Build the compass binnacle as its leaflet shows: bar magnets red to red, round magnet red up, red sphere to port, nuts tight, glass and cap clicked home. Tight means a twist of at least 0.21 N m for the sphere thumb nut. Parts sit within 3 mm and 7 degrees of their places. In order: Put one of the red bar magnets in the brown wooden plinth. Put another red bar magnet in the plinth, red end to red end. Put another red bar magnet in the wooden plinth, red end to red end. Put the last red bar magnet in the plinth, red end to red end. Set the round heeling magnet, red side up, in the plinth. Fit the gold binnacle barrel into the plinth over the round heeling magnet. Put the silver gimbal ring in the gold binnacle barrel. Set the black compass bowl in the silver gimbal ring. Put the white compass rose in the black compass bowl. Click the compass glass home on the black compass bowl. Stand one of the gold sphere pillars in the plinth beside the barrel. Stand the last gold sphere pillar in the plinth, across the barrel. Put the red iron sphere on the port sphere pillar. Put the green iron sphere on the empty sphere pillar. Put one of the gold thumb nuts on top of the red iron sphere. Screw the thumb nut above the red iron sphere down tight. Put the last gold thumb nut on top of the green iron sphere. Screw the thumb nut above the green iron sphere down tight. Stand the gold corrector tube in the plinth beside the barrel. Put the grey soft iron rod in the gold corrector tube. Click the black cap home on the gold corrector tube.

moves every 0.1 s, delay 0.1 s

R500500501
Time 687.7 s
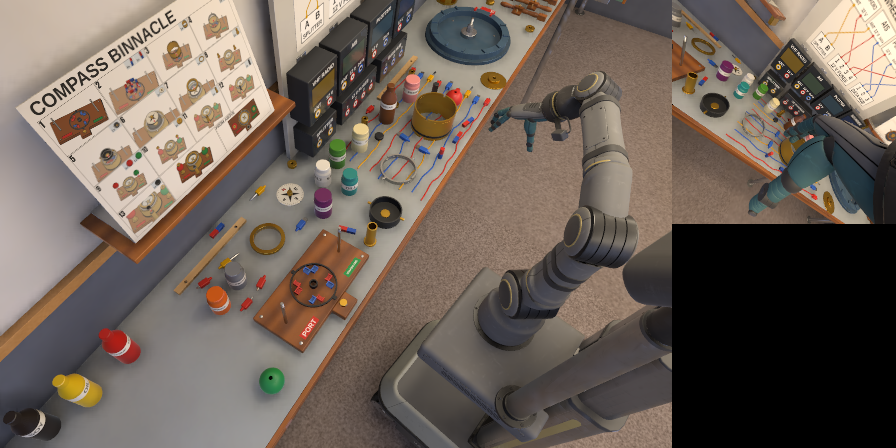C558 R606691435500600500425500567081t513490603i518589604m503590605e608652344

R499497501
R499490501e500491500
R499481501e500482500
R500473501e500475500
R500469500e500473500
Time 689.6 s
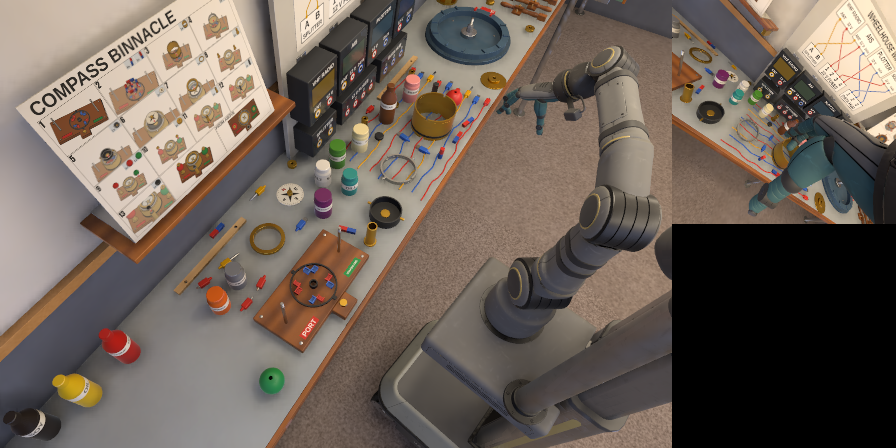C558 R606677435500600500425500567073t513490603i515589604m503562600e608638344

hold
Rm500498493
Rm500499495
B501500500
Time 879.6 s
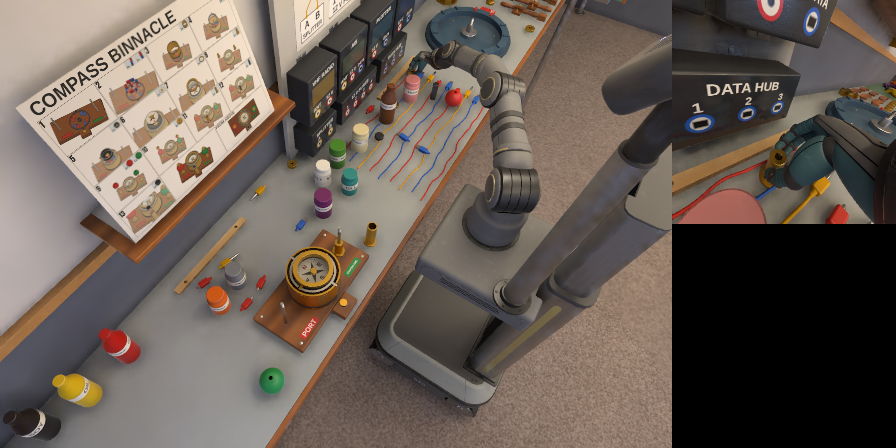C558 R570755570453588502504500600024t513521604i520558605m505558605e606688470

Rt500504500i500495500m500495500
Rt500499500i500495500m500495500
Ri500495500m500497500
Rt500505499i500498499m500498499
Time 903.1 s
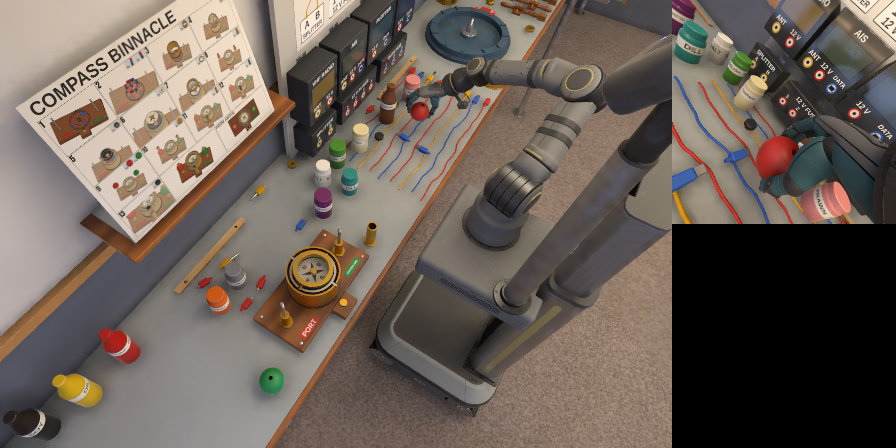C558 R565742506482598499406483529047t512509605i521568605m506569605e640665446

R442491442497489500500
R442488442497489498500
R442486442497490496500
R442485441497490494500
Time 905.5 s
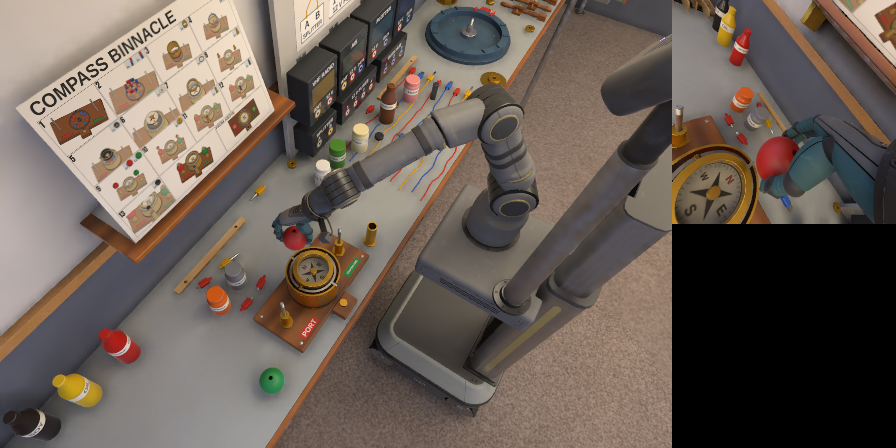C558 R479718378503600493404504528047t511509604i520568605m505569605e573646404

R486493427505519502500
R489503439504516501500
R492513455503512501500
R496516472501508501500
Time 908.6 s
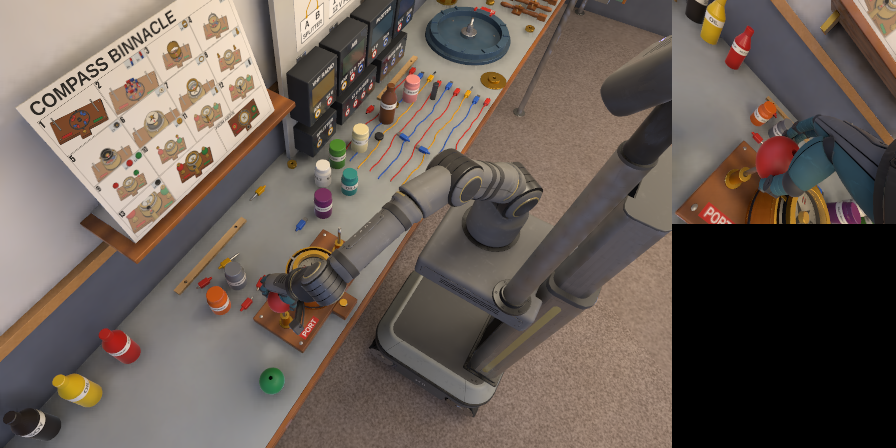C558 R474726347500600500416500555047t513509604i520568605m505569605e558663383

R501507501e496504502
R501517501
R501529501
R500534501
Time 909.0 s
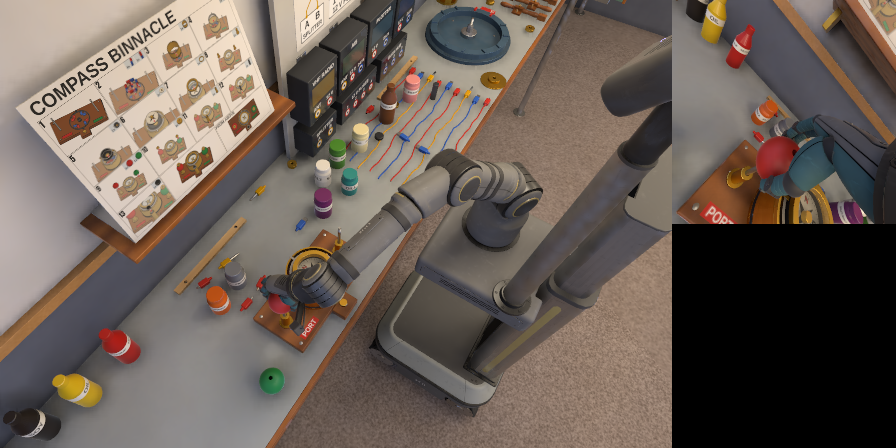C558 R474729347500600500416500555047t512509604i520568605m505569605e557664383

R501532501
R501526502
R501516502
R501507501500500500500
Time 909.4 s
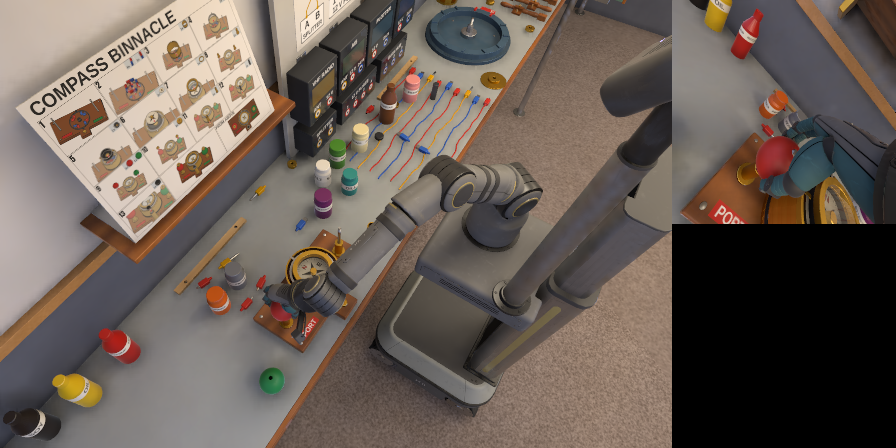C558 R474740347500600500416500554047t512509604i520568605m505569605e555667382

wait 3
R501500501t501516498i499492499m500492498
Rt500499500i500499500m500499500
Ri500501500m500501500
R500499501t500499500i500502500m500501500
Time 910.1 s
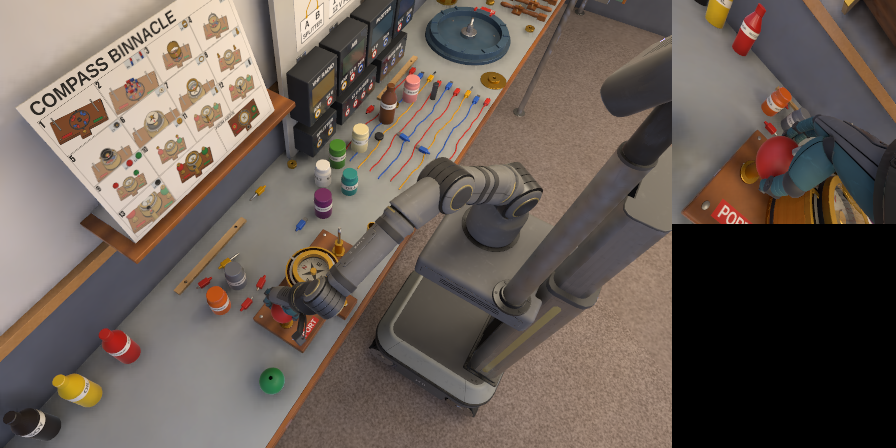C558 R474742347500600500416500555049t512508604i520569605m505570605e555668382

Rt500499500i500502500m500502500
Rt500498500i500503500m500503500
Rt500492500i500508500m500509500
Rt500490500i500510500m500510500
Rt501493500i500507500m500507500
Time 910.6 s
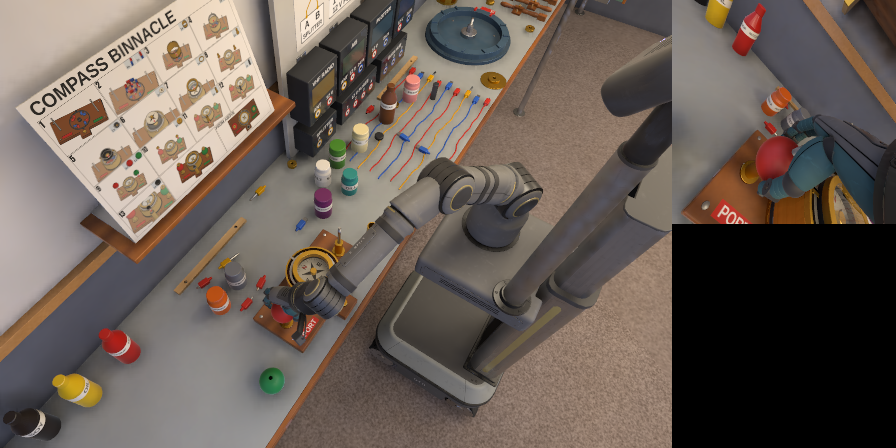C558 R474742347500600500416500555057t512504604i520573605m505574605e555668382

Rt501498500
hold
Rt500501500
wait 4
R501494501
R501487501
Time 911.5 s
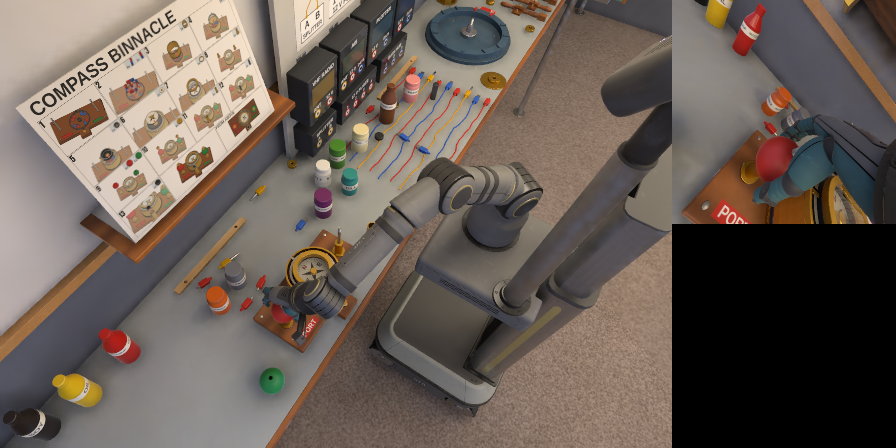C558 R474742347500600500416500555070t513498604i520580605m505581605e555668382

R501479501
R500473501
R500468500500499500500
R500462498500497500500
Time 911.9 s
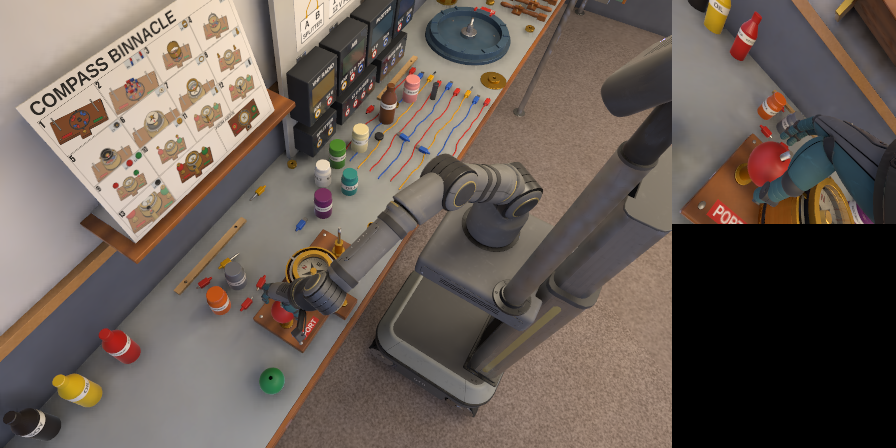C558 R474735347500600500416500554070t513498604i520580605m505581605e556666382

R499469490500490500500
R496484477500479500500
R494504464500469500500
R492518456500462500500
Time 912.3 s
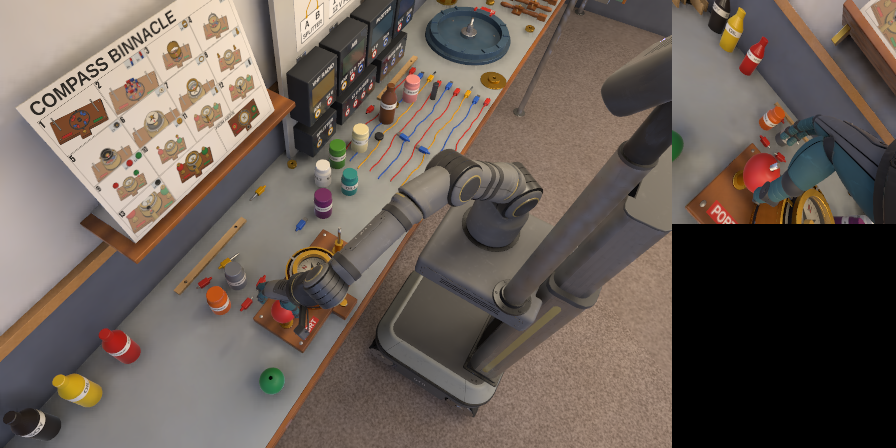C558 R473727342500600500409500542070t513498604i520580605m505581605e558664383

R492526452500458500500
R492530451500457500500
R492530453499458501500
R493529456499461501500
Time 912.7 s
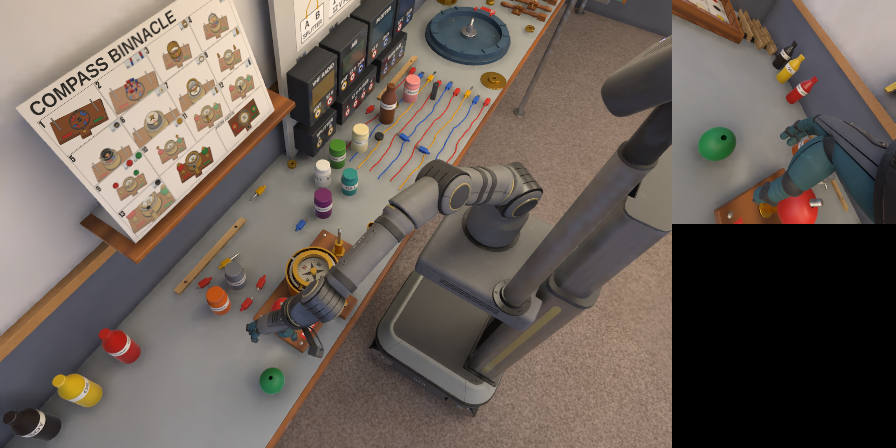C558 R471735327500600501400500498070t513498604i520580605m505581605e554669382

R494525461499466501500
R494521467499471500500
R496516477499479500500
R497509488
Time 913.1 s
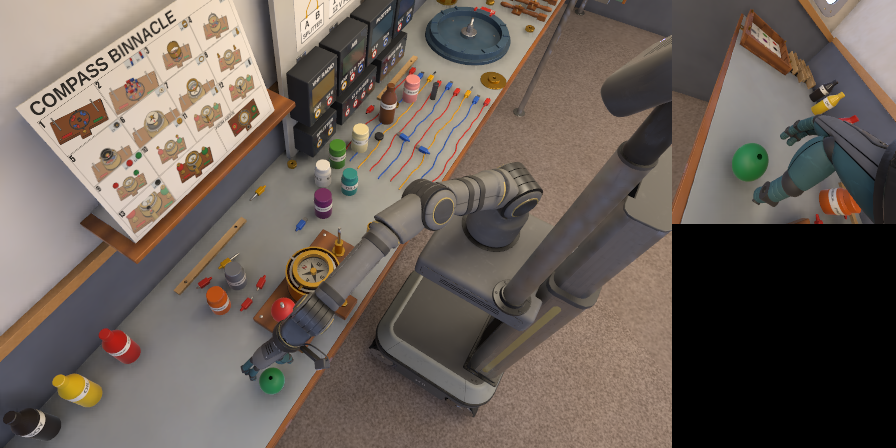C558 R469743314500600501408500461070t513498604i520580605m505581605e549681380

R499504495
hold
hold
hold
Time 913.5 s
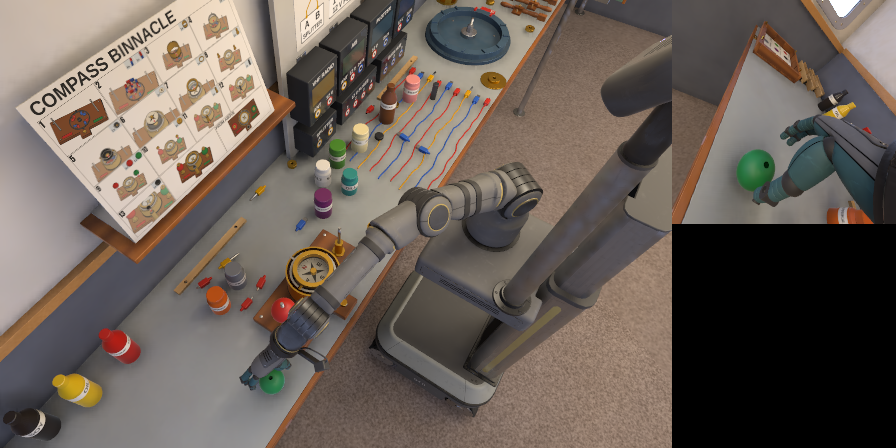C558 R468745311500600500411500455070t513498604i520580605m505581605e548686378

R500505502
R500511502500499500500
R499520502
R499525501
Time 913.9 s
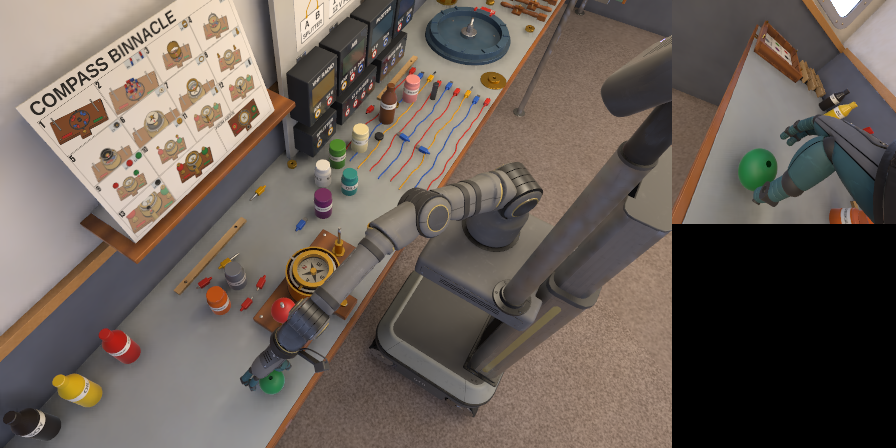C558 R468747311500600500411500454070t513498604i520580605m505581605e547686378

R500527501
R500525501
R501521501
R501517501
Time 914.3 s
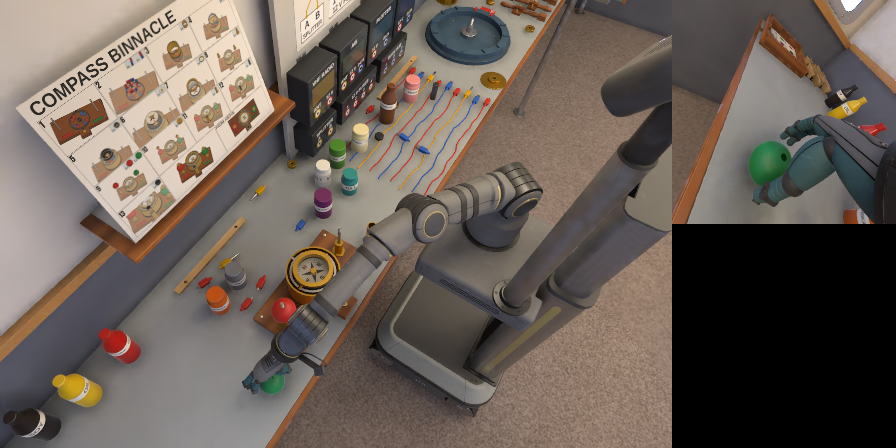C558 R468756312500600500411500454070t513498604i520580605m505581605e547690378

hold
R500505501
hold
hold
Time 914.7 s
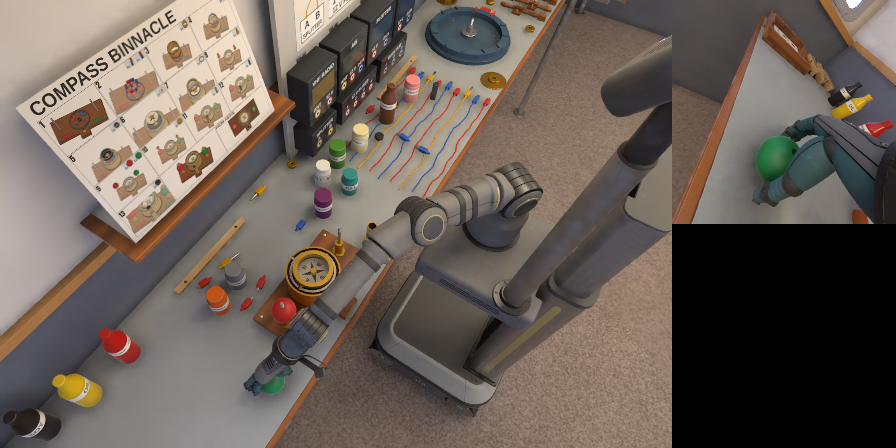C558 R468759312500600500411500454070t513498604i520580605m505581605e547692377

hold
Rt500503500i500497500m500498500
Rt500505500i500495500m500495500
Rt500505500
Rt500505500i500495500m500495500
Rt500505500i500495500m500495500
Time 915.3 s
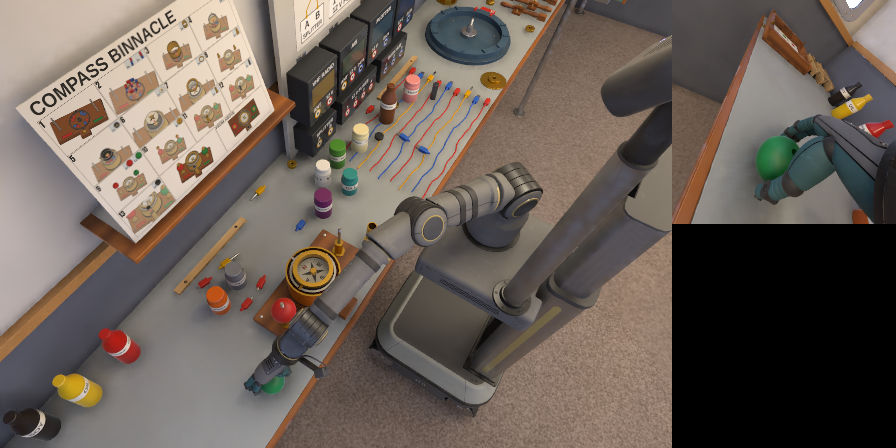C558 R468759312500600500411500454062t513502605i520576605m505577605e547693377

Rt500505500i500495500m500495500
Rt500505500i500495500m500495500
Rt500499500i500495500m500495500
Rt500499500i500495500m500495500
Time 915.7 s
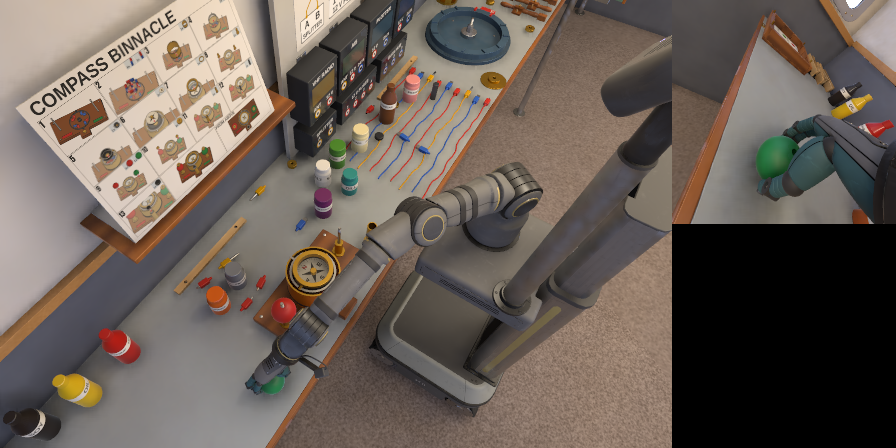C558 R468759312500600500411500454052t513506604i520570605m505572605e547693377

Rt500501500i499500500m500499500
Rt500514499i499496500m500496499
Rt501525497i499490499m500491498
Rt502532493i499485497m500486496
Rt502530494i499485498
R500496500t503531493i498483497m500484496
R501486501
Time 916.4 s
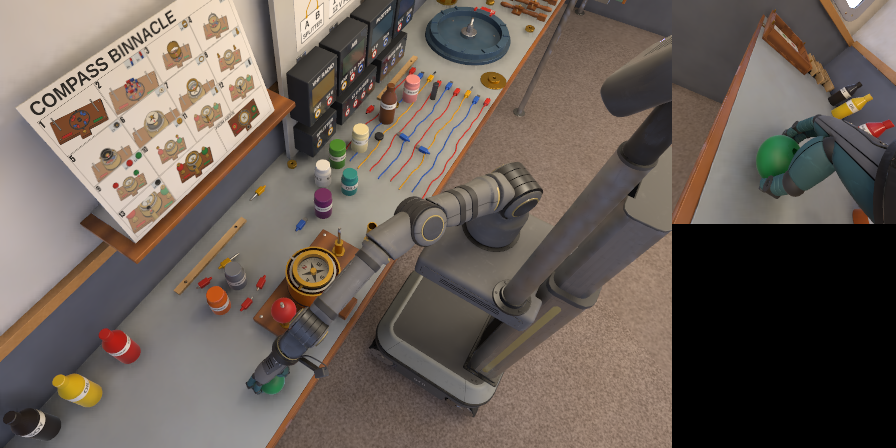C558 R468760312500600500411500454046t512509604i520568605m505568605e547693377

R501474501500501500500
R502457504500502500500
R504445508500504499500
R507437516501507497500e506464515
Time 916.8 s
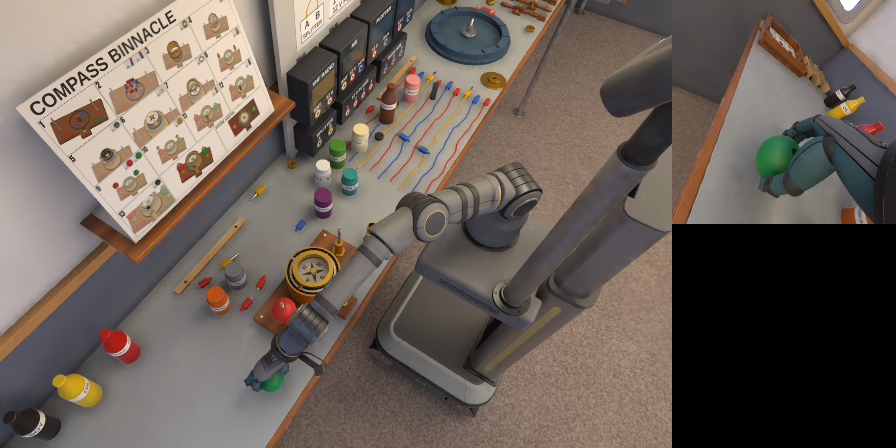C558 R468752312500600500411500455046t513509605i520568605m505568605e547689378

R511434526501509496500
R517440540502510495500
R523448551502509494500
R526462557503507494500
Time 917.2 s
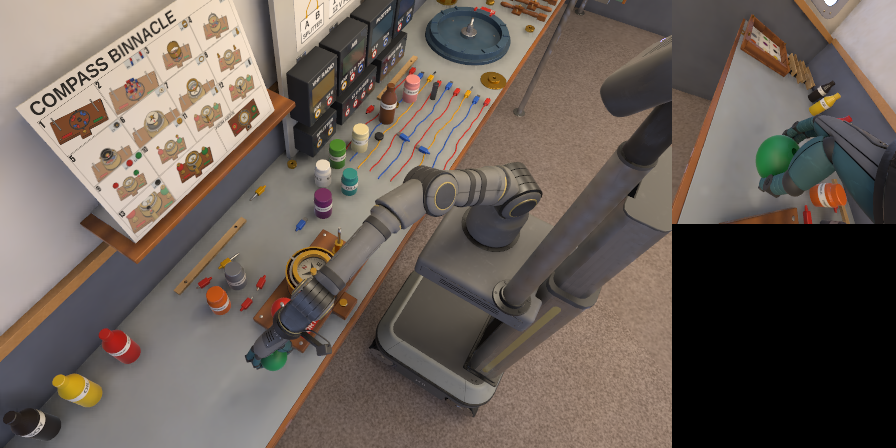C558 R472733320504600501407504464046t513509605i520568605m505568605e549675384

R526472558502504494500
R524481553502501495500
R522486549502498497500
R522488547501494498500
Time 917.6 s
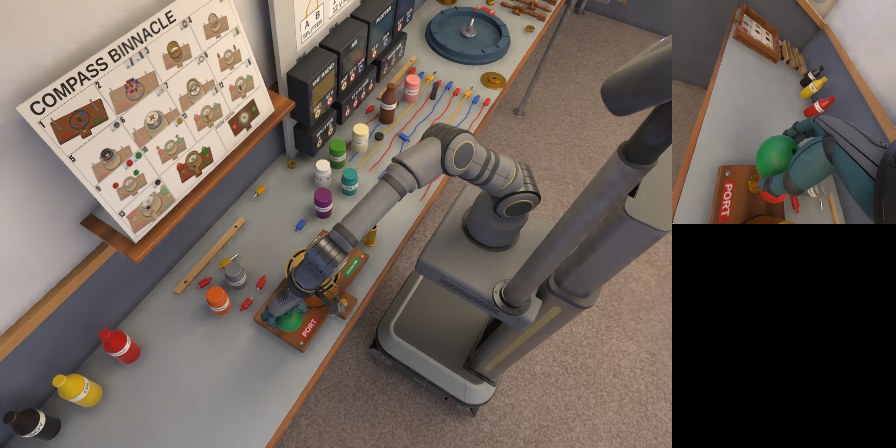C558 R480724338510599503406510468046t513509605i520568605m505568605e556660397

R523488549501489499500
R526486555500481500500e529479546
R529484561499474502500e533483555
R531484566498467503500
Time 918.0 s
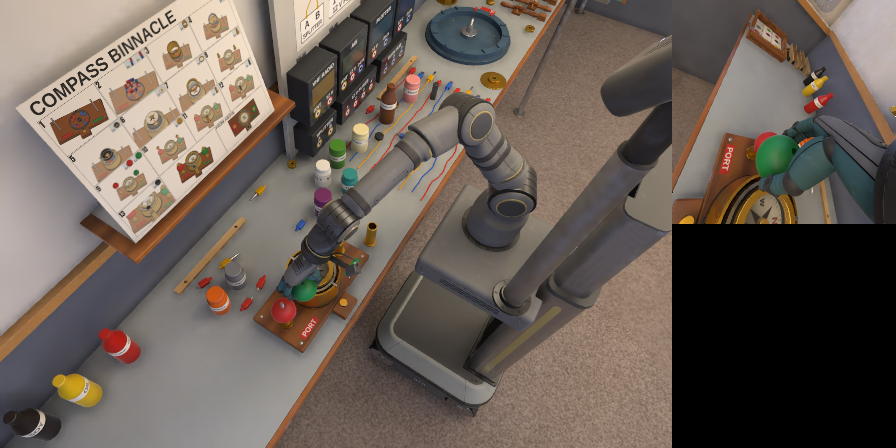C558 R487721354510599505411511455046t513509605i520568605m505568605e564652409

R532484568496462504500
R532484569495459504500
R531484569494459504500
R529489565495463504500
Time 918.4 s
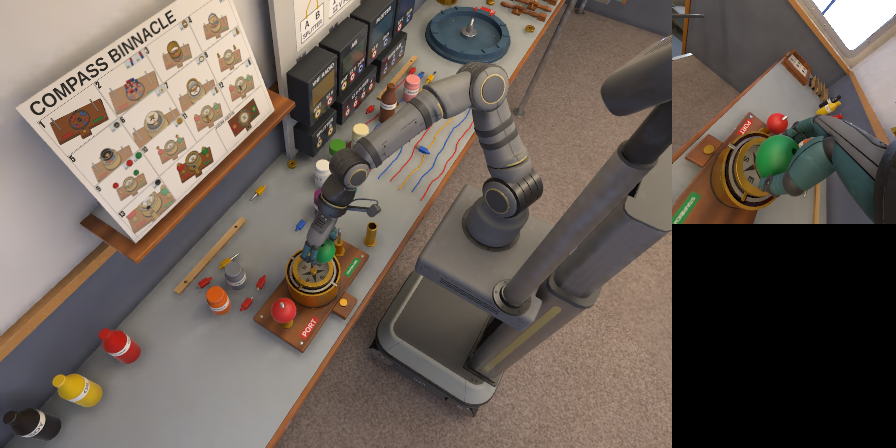C558 R497717376504600505436506423046t513509605i520568605m505568605e575651431

R527497559495468503500
R521509545497477502500e513532542
R514517531498485501500e506526528
R508516517499492500500e502517516
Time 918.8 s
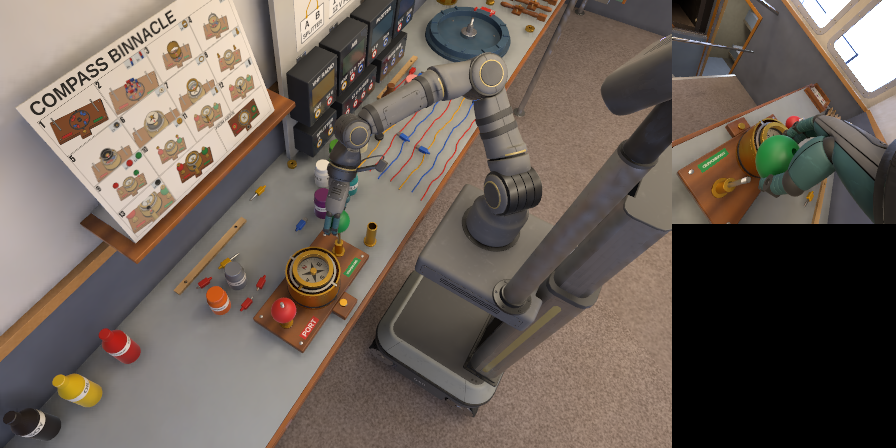C558 R505718393499600501465500406046t513509605i520568605m505568605e582661450

R504509508e500508507
Re500503502
hold
hold
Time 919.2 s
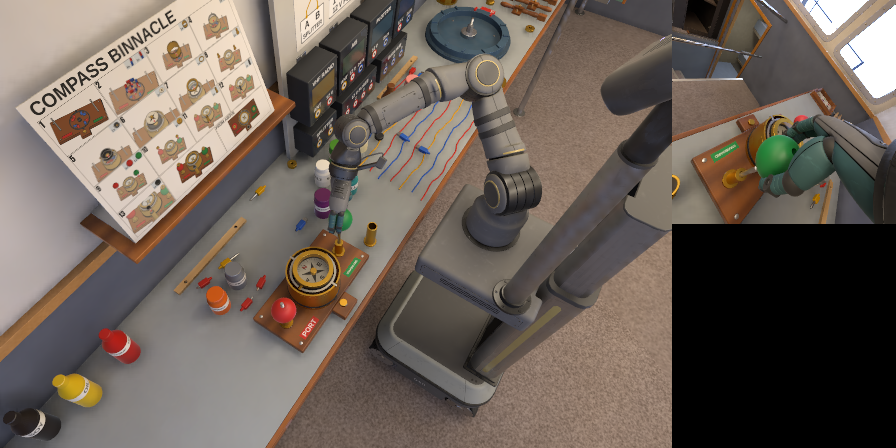C558 R506722396500600500469500405046t513509605i520568605m505568605e582665454

hold
R500499500t501531492i499483497
R499501501499500499500
R499503501
R500503501
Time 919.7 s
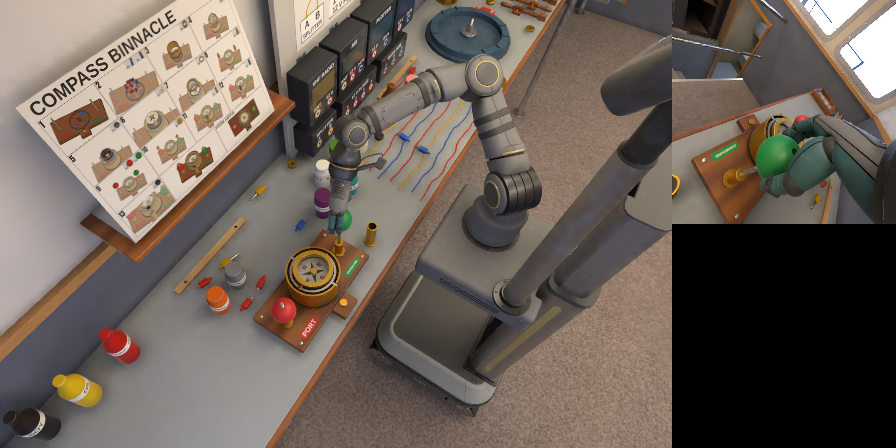C558 R506722396500600500469500405046t512509604i521568605m505568605e582665454

R500503500
R501503500
R501503500
R501503501
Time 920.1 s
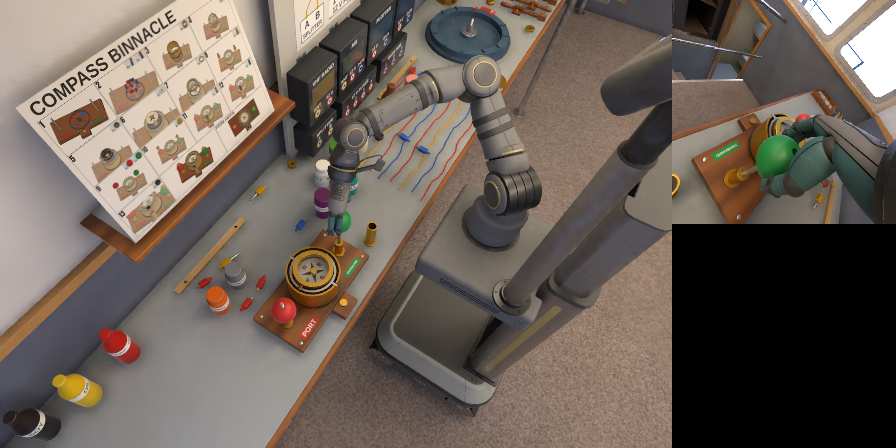C558 R505724396501600499469500405046t512509604i521568605m506568605e581666454

R500503501
R500503501
hold
R501500500t504531493
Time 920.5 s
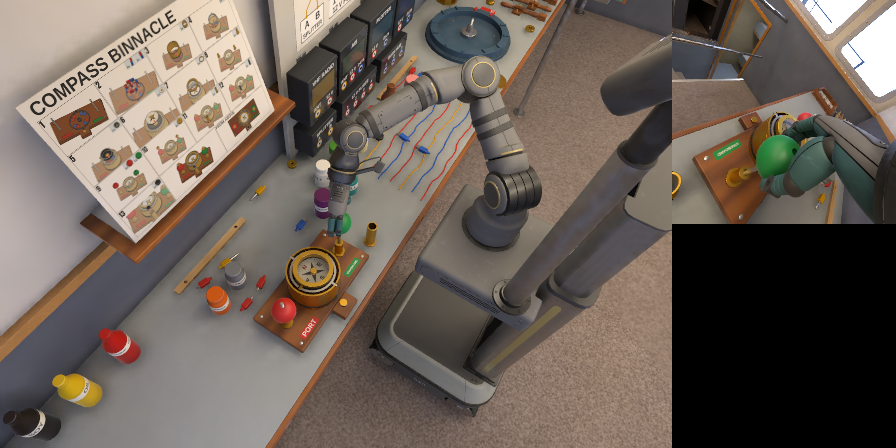C558 R505726396501600499469500405046t512509604i521568605m506568605e581667455

hold
hold
hold
R500507501
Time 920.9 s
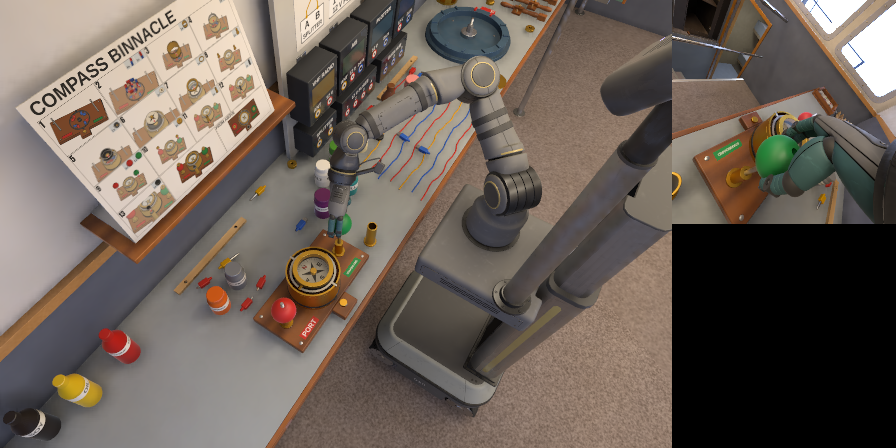C558 R506726396501600499469500405046t513509604i521568605m506568605e581667455

R500518501
R501529501
R501534500
R501532500
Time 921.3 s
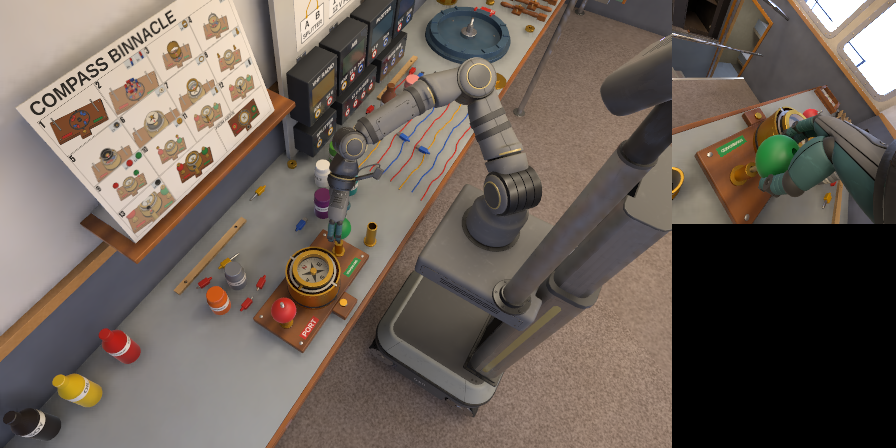C558 R505733396501600499469500405046t513509604i521568605m506568605e579668455

R501526500
R501516501
hold
hold
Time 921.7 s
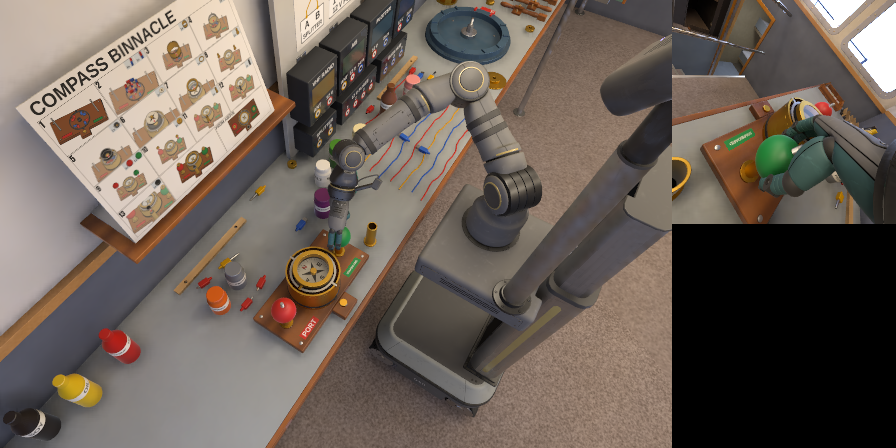C558 R506742396501600499469500405046t513509604i521568605m506568605e577672456

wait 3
R500500500t501516498i499491499m500492499
Rt500499500i500499500m500499500
Ri500501500m500501500
Rt500499500i500502500m500502500
Rt500499500i500502500m500502500
Rt500498500i500503500m500503500
Rt500492500i500508500m500508500
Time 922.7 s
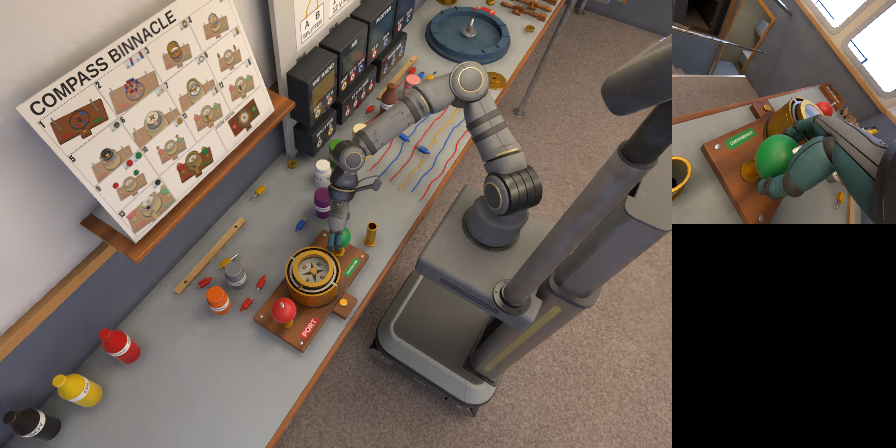C558 R506742396501600499469500405052t513506604i521571605m506571605e577672456

Ri499508500m500508500
Rt500495500
Ri499502500
Rt499501500m500504499
R500499500m500505499
hold
Rm499506500
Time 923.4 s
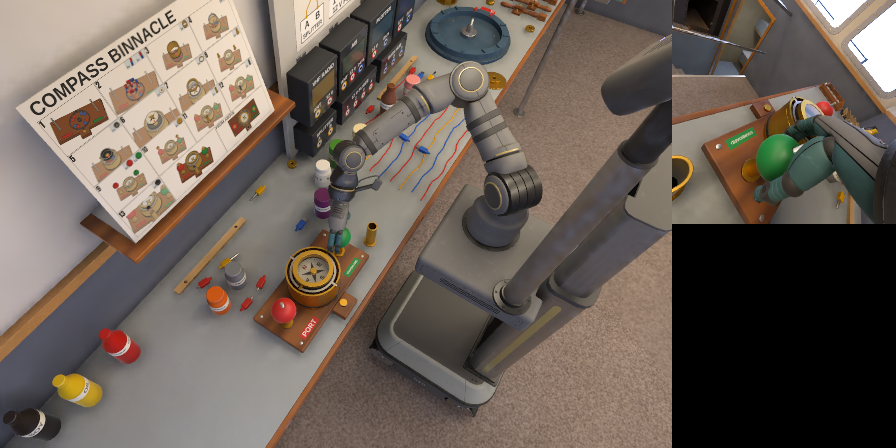C558 R506742396501600499469500405065t513500604i520579605m506576605e577672456

hold
Rm499506500
R499494500
R499486499
R499478499
R499473500m499505499
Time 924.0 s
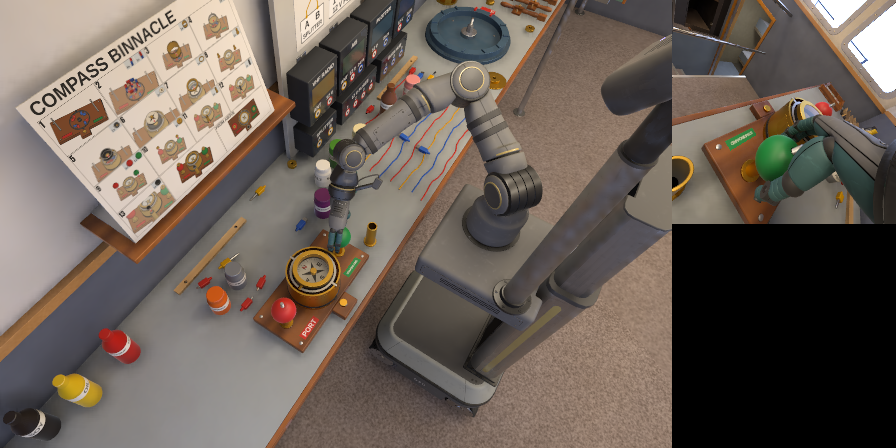C558 R506741396501600499470500405066t512500604i520579605m506578606e577671456

R500468501m500499500
R500461501m500497500
R497455506501503501500m501496500
R492452516502509502500
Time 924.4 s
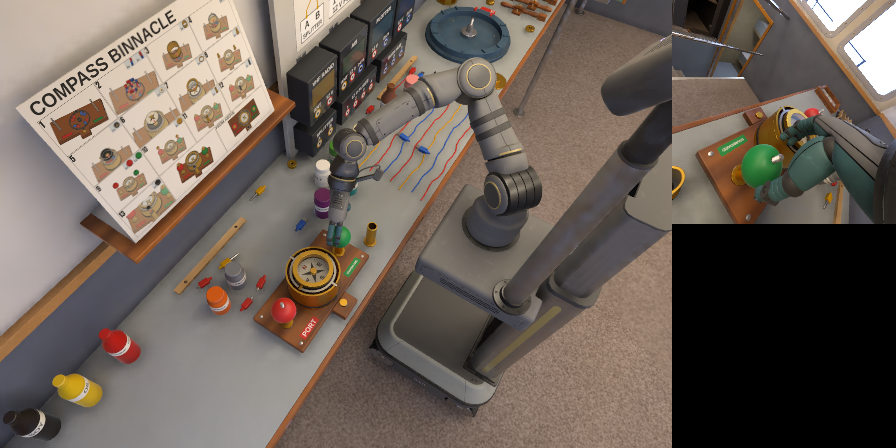C558 R506731396501600499469500405067t512500604i520579605m505581605e580668455

R484466529503516503500
R476492542505524504500
R469516551506529505500
R465529556507533507500
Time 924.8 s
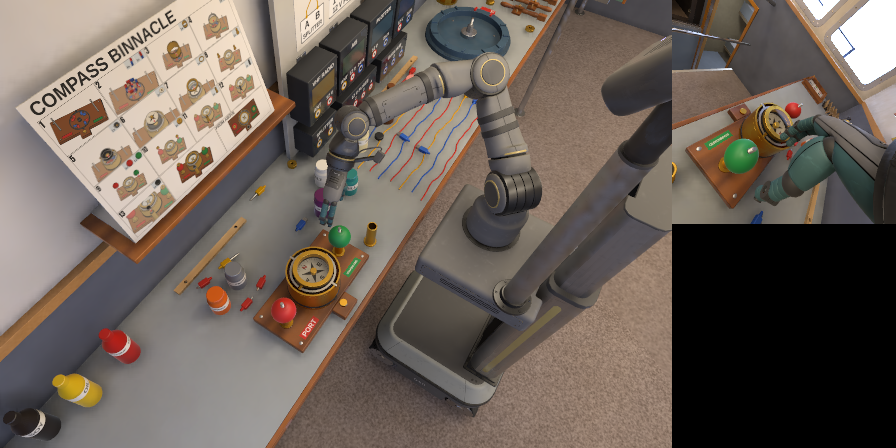C558 R501720404498600503456501410066t512500604i520579605m506579605e584662453

R462533558508535509500
R459532557509537511500
R457530558510539512500
R457527558510540513500
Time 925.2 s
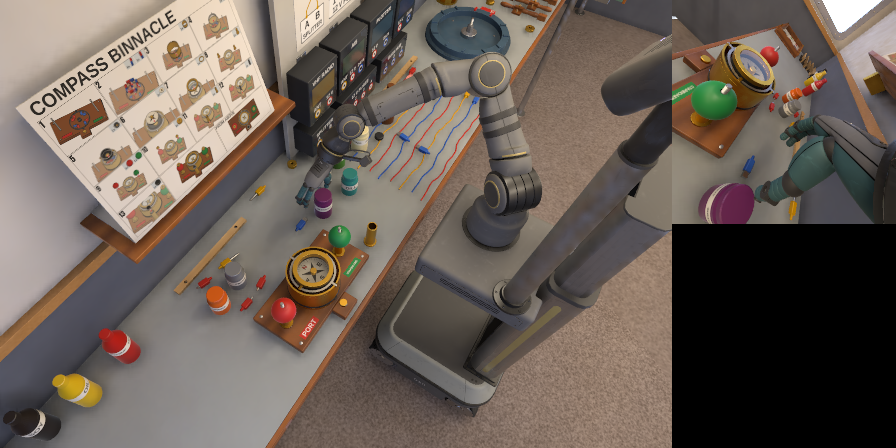C558 R489730422493599513425503434066t512500604i520579605m506579605e583659449

R460526561510540511500
R466525564510540509500
R473524566508539506500
R480523566506537503500
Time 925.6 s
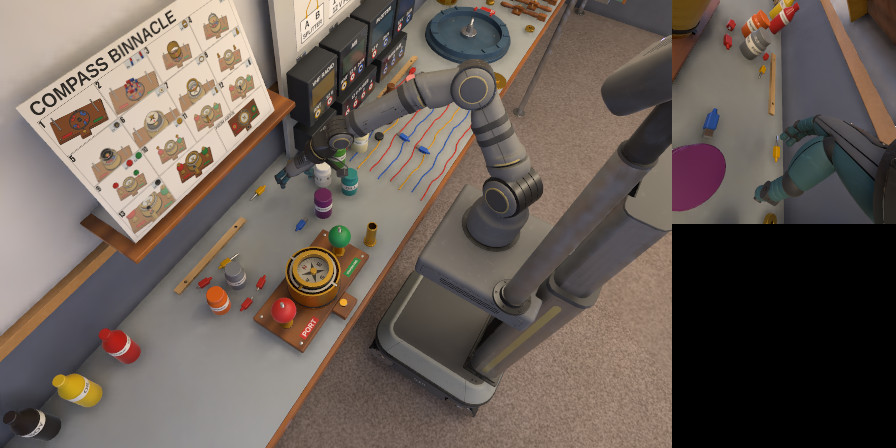C558 R476740441492596526404499473066t512500605i520579605m506579605e572655436

R487522563503534501500
R492522557502529499500
R496520548500524499500
R498518539500519499500
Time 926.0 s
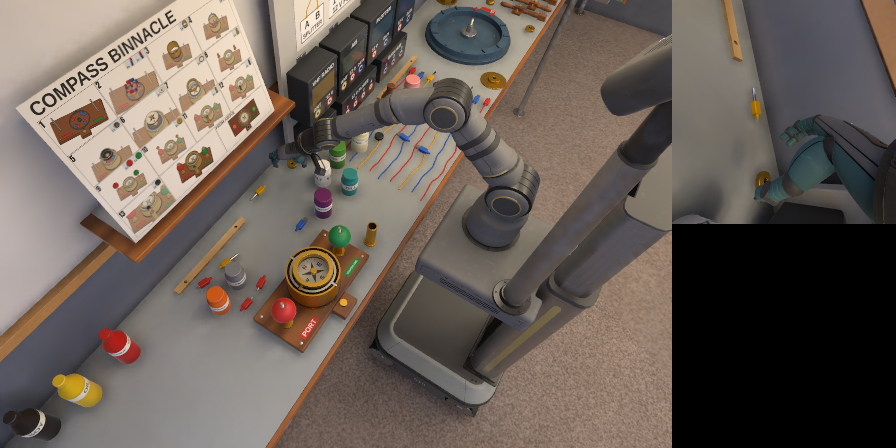C558 R471748462502595531401498512066t512500605i520579605m506579605e559661427

R500514528500514499500e488518505
R500508516
R501503508500504500500
hold
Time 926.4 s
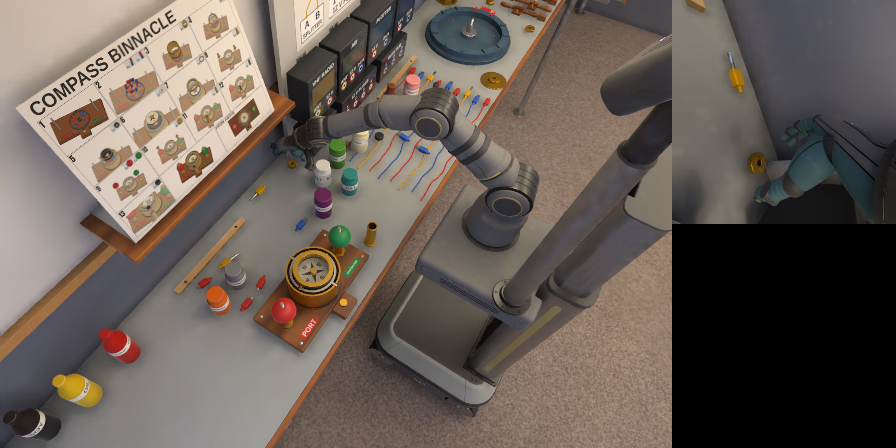C558 R470753472509595529404500529066t512500605i520579605m506579605e555667428

hold
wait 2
R500500500
R500503500t500505500i500494500m500494500
R500509500t500511500i500489500m500488500
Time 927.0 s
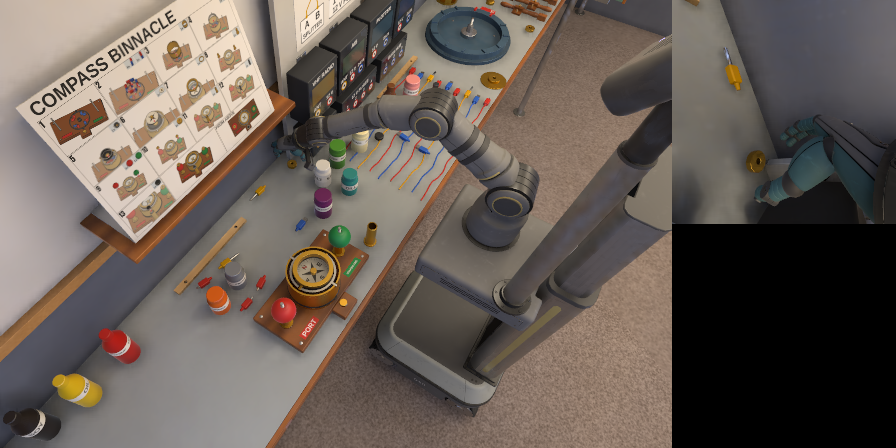C558 R470753472509595529405500530066t512500605i520579605m506579605e554667428

R500515500t500512500i500488500
R500520500t501507500i500497500m500497500
R500520500t500499500i500499500m500499500
R501518500t500499500i500499500
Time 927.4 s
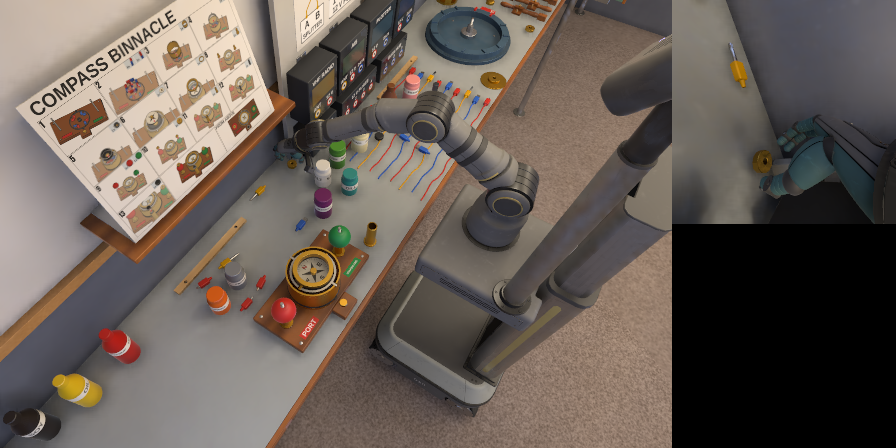C558 R470757472509595529405500530045t513511605i520568605m506568605e553669428

R500513500t501511498i499493499m499493499
R500508500t500502500i500498500m500498500
Rt500506500i500496500m500497500
Rt499497501i500502501m500501501
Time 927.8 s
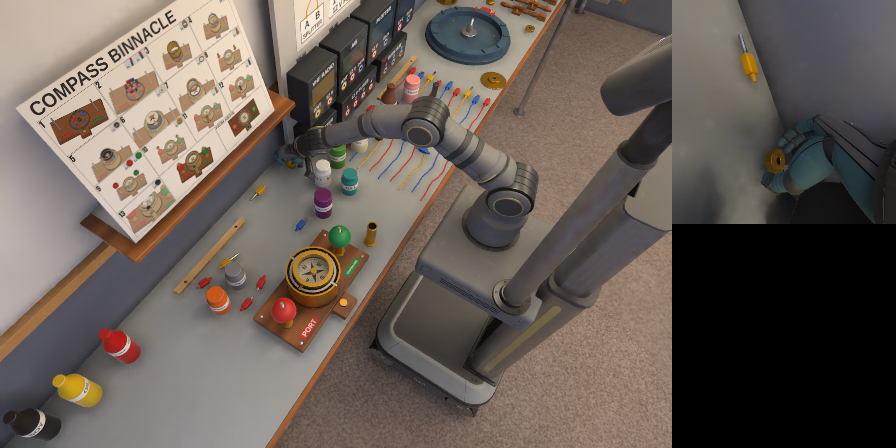C558 R470762472509595529405500530036t513515604i520564605m505565604e551672427

Rt500498500i500501500
R501499501i500502500
Rt500503500i500497500m500497500
Rt500505500i500495500m500495500
Rt500505500i500495500m500495500
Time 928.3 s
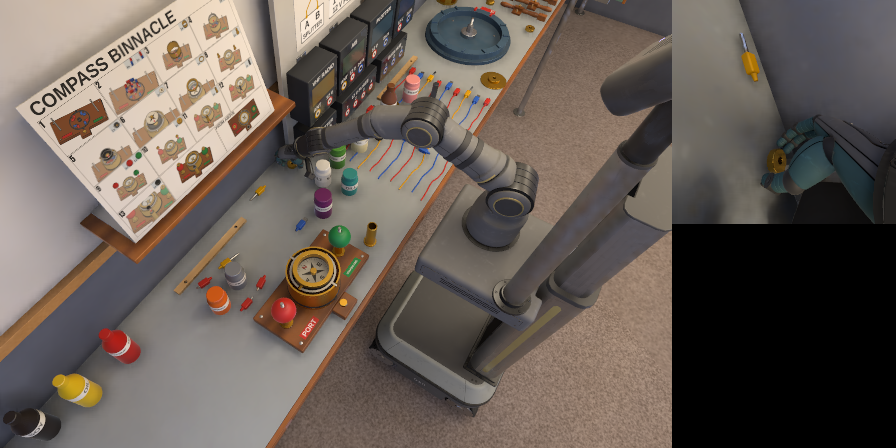C558 R470762472509595529405500530037t513514605i520564606m505564605e551672427

Rt500505500i500494500m500495500
Rt500504500i500494500m500495500
Rt500504500i500495500m500495500
Rt500504500i500494500m500495500
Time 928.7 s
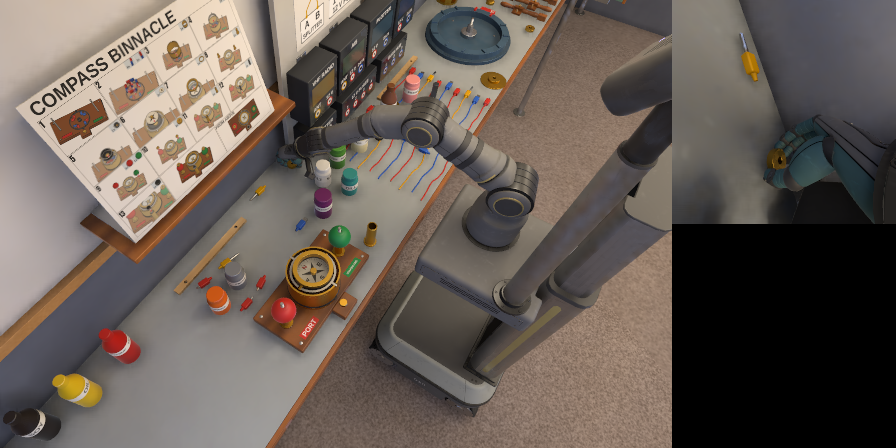C558 R470762472509595529405500530026t513519605i520557606m505558605e551672427

Rt500501500i500499500m500499500
Rt500507499i500497499m500497499
Rt501513497i499494498m500495498
R500499500t501518495i499492498m500492497
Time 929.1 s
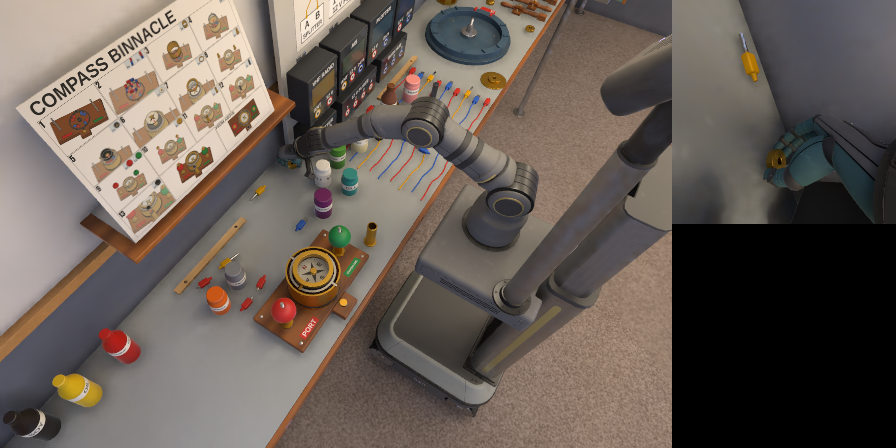C558 R470762472509595529405500530024t513520605i520556606m505557606e551672427

R500492499i499492498
R500484495501499500500t502517495i499491497m499491496
R500480487501498500500
R501481476502496500500
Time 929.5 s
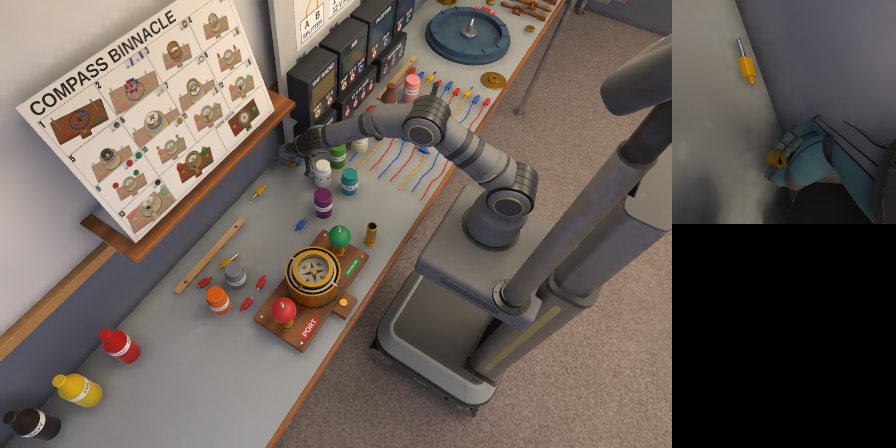C558 R470759471509595530405499530021t513522604i520555605m505556605e551671427

R500482464504495500500m500491497
R500484452505493501500
R500484441506491502500
R501484433506490502500
